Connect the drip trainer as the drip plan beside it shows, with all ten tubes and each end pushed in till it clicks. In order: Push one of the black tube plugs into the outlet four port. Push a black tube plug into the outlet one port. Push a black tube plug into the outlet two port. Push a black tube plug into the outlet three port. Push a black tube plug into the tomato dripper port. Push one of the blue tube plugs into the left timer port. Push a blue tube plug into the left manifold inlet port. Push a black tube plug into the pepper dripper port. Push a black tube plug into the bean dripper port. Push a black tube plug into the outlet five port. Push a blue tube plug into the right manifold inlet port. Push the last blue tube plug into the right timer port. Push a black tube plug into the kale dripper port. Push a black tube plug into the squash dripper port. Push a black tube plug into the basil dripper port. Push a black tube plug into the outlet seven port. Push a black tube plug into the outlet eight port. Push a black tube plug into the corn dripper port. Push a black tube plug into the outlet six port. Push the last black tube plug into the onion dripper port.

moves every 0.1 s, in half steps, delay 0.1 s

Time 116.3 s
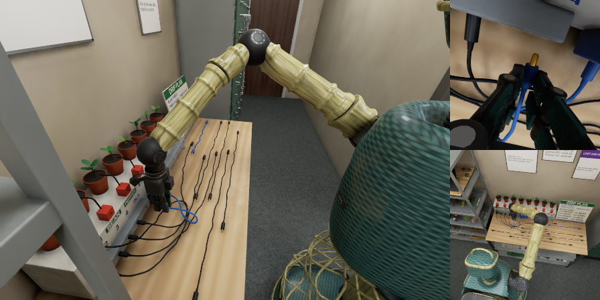C534 R451642373500600501513499599015e527521440

R484502492
R485502497
R486502501
R486500501
R483500501
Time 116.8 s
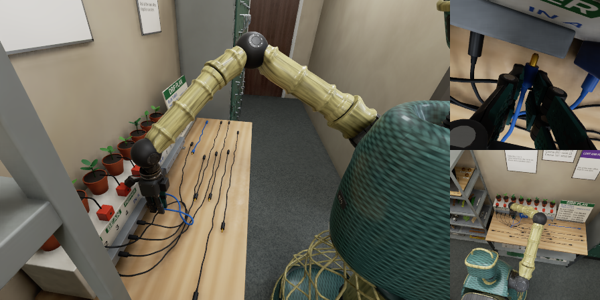C534 R447642372500600501513499599015e526523438

R480498500
R477500503e492516503
R475500504e492516503
R480500503e496508501
hold
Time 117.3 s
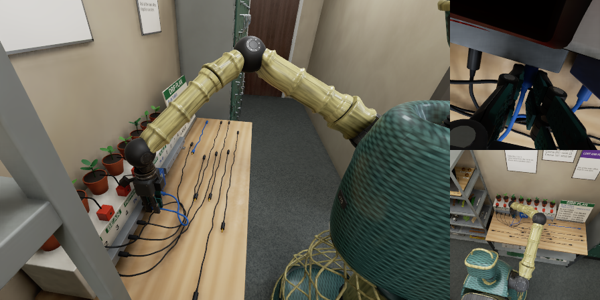C534 R443642372501600501513499599015e524526438

R497500500
R506500501
R507500499
hold
hold
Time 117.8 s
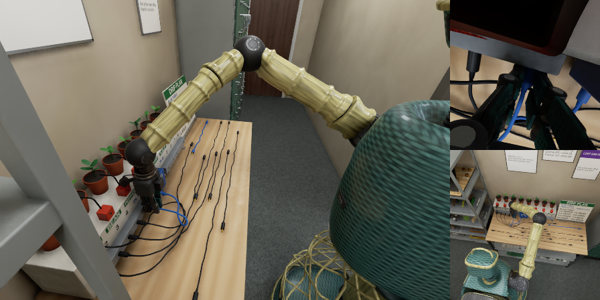C534 R443642372500600501513499599015e524525438

R497498500
R490498500
R488498501
hold
R496500501
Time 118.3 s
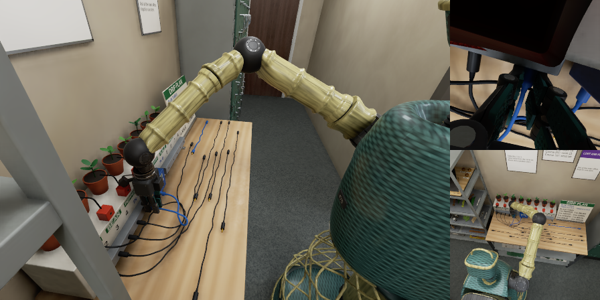C534 R443642372501600501513499599015e524526438

R500500500
hold
hold
R500500500498500501513
hold
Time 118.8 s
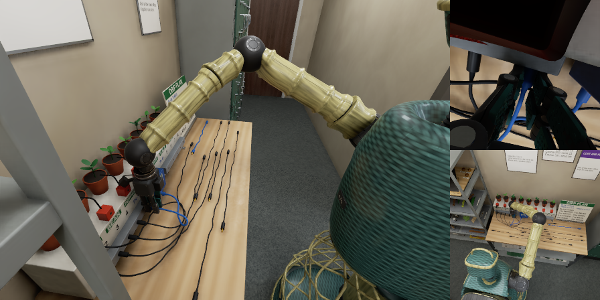C534 R443642372500600500513500599021e524525438

hold
hold
R504486499
R510466500
R521452517500508500504
